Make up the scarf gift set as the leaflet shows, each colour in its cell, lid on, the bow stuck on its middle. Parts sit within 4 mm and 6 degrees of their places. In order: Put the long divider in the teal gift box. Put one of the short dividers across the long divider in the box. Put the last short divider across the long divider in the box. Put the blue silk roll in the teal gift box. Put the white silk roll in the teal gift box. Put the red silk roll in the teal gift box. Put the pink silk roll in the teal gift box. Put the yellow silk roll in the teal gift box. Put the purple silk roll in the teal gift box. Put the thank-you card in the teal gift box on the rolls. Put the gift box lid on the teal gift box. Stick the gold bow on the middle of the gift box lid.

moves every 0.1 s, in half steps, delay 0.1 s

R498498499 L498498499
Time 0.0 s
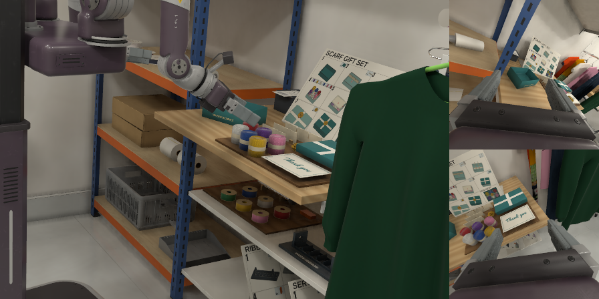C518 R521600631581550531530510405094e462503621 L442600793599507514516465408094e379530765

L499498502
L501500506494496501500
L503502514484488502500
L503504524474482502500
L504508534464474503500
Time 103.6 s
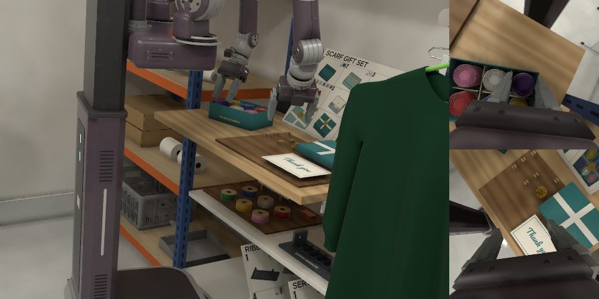C518 R550610673495587550600500509094e533495653 L506628782470588464423500564048e511509796

hold
L497498501500500500510
L497498501500500500504
hold
hold
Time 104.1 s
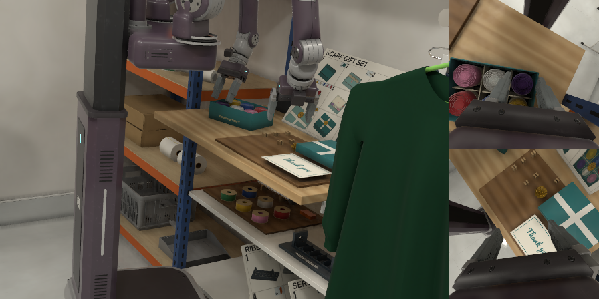C518 R550610673495587550600500509094e533495653 L506628782470588464423500564052e511509796

L498488499
L498470499
L502458482501496498500
L512460450504488498500
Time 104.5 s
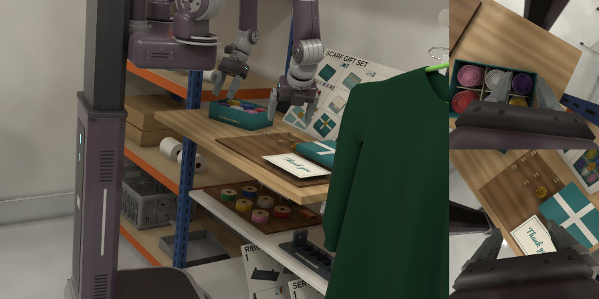C518 R550610674495587550600500509094e533495653 L506622779471589464422500562052e509504795

L518472420507480497500
L523484402508474498500
L525494394508472498507
L527496392508472496500
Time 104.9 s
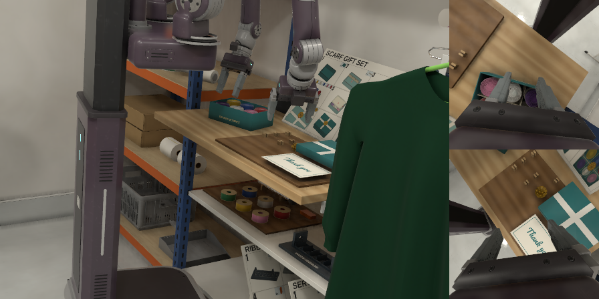C518 R550610673495587550600500509094e533495653 L512620759478592466412497547059e511499779

L527496392508472496500
L527494392508470496500
L527494392508470496500
L525496394506472494500
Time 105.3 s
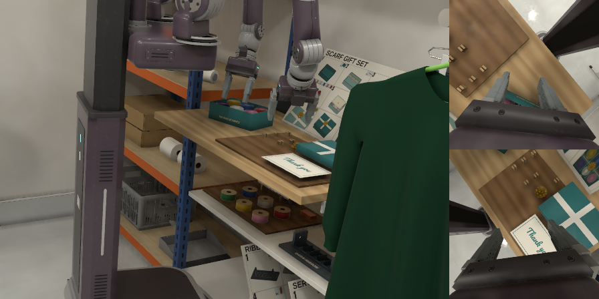C518 R550610673495587550600500509094e533495653 L517619739486594469405496530059e510497759

L528496394506472494500
L528494394507472497500
L527494392507472497500
L525494394508472496500
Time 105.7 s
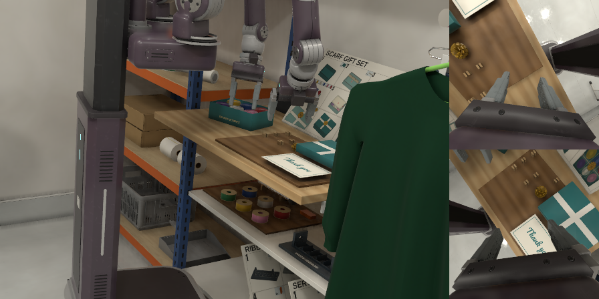C518 R550610673495587550600500509094e533495653 L522619717494596474401497511059e507496740

L526494397508472496500
L525494399508472496500
L522496414505478496500
L516496436502484497500
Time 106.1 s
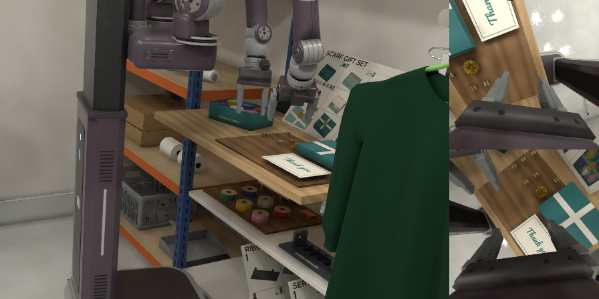C518 R550610673495587550600500509094e533495653 L528618696501598480400499491059e506497725

L512496457502488497500
L505498475501492498500
L502498487
hold
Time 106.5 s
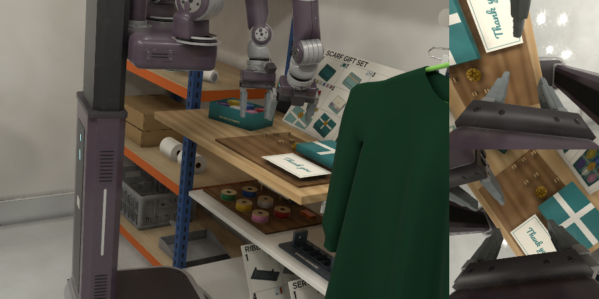C518 R550610673495587550600500509094e533495653 L529618691503598481401500486059e504498721

hold
hold
B499497504
B497490515
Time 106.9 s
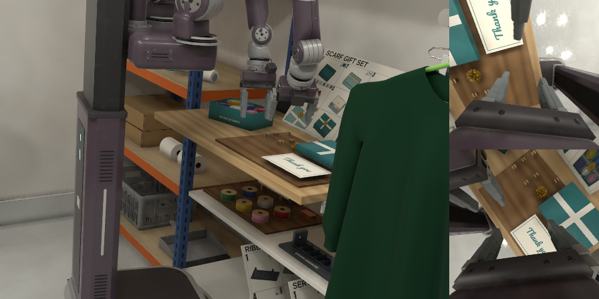C518 R550610673495587550600500510094e533495653 L529618691503598481401500486059e504498720

B494479531
B492469546
B490460559
L501500496 B489454568
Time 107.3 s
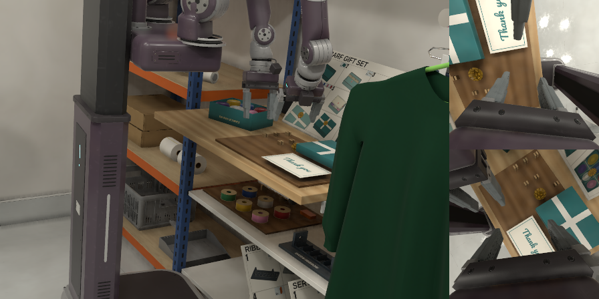C518 R556610674489587549598500522094e541495651 L533618688505598481403500474059e505498715

B488451572
B488451572
B489454568
B490459560
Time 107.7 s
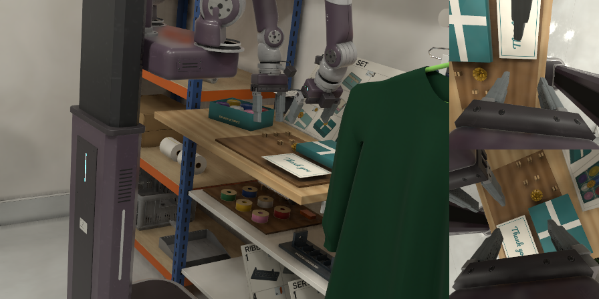C518 R565610675479587546591500541094e555495651 L540618684509598483411500455059e507498705

B492468547
B494478533
B497489516
hold
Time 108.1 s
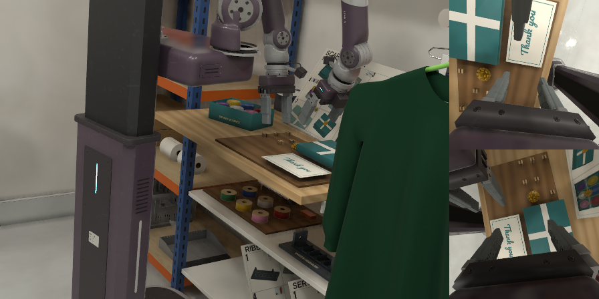C518 R570611676475587543586500550094e562494652 L544618683510598484416500446059e509498700

hold
hold
hold
hold
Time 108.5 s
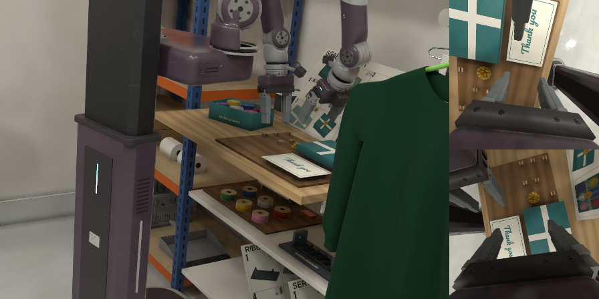C518 R570610676475587543586500550094e563495651 L544618684510598484416500446059e509498700

hold
hold
hold
R498506482497500498466 L497506501
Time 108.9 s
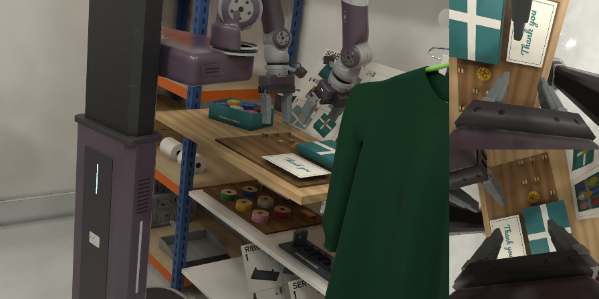C518 R570610676475587543586500550094e563495651 L544618684510598484416500446059e509498700

R500514457492500494500 L497516501
R502526429487498491500 L496526499
R504534408481498489500 L496532499
R504538397479498488500 L497536501
